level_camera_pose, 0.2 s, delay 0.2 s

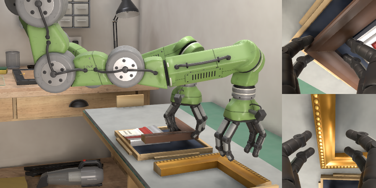R 270 423 1150, 0 100 0, -92 0 -39, 60, tips 18 -38 146, 18 38 146, -18 38 147, -18 -38 146. L 147 441 1375, 0 100 0, -90 0 44, 54, tips 18 36 146, 18 -35 146, -18 -35 146, -18 35 146. Base. Camera 1369, 0 23 97, 100 -2 0
R568606537500600500408500461060t500500500i500500500m500500500r500500500 L537610594500600500410500544054t500500500i500500500m500500500r500500500 B500500500

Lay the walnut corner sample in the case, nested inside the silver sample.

R568606538500600500408500461061m500499500 L537612594500600500410500544039t501482496i498525494m498526493r498474493
